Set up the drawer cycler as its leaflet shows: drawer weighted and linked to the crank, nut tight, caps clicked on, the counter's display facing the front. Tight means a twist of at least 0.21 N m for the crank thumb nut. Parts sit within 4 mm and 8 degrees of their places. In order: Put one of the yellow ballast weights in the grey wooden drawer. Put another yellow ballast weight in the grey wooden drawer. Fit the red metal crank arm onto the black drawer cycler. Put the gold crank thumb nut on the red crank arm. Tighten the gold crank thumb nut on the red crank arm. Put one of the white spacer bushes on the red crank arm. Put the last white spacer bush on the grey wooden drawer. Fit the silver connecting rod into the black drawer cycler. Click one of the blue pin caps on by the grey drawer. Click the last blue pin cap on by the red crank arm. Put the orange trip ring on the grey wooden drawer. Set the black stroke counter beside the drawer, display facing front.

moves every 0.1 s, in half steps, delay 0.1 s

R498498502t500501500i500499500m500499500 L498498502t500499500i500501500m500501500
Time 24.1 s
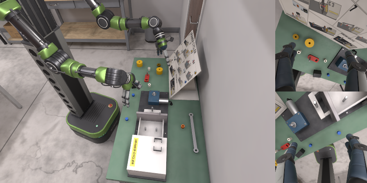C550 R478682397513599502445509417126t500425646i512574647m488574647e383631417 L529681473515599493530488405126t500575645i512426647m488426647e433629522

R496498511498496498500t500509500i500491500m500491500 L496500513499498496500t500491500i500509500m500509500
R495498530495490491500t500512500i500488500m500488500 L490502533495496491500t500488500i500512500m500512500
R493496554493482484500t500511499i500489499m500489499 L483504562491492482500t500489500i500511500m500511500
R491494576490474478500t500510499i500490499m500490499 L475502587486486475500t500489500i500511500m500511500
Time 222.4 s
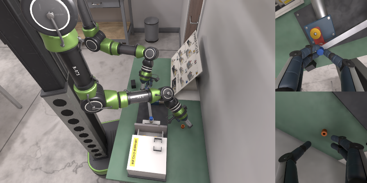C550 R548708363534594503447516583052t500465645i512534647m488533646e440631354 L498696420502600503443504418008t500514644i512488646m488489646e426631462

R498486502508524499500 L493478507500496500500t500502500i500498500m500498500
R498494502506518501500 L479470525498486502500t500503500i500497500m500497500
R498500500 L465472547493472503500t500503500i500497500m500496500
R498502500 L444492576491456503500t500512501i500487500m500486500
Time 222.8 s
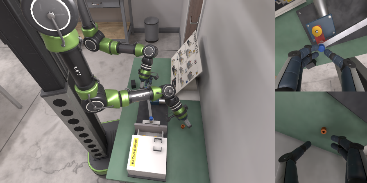C550 R548706363534594503458512590052t500465645i512534647m488533646e441631354 L496693422502600503446503416014t500517644i512485647m488486647e424631462

L428514597489444504500t500521501i500480500m500479500
L418530611487436504500t500527501i500475500m500475500
L417538613487432504500t500528500i500472500m500472500
R498500500 L423538602489438504500i500479500m500478500
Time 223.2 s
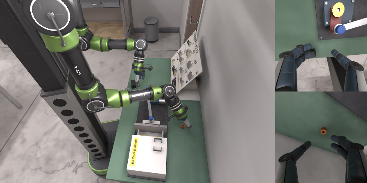C550 R548706363534594503459512591052t500465645i512534647m488533646e442631354 L486695437499600496474496403061t500541646i512463647m488463647e408630465

L434536586491446505500
L450530564493460503500
L463526546496472501500
L477518526500484500500
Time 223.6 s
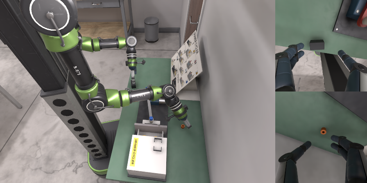C550 R548706363534594503459512591052t500465645i512534647m488533646e442631354 L476700451499599490503490401092t500555645i512447647m488446647e394627458

L489512514500492500500
L495506505
L498504502i500499500
hold
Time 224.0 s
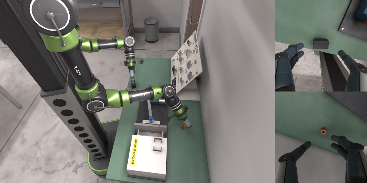C550 R548706363534594503459512591052t500465645i512534647m488533646e442631354 L474702453499599489508489401092t500555645i512446647m488446647e392626455

L498502500
hold
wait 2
R500508500499500508500t500504500i500496500m500496501
R502518502499500518500t500505500i500495500
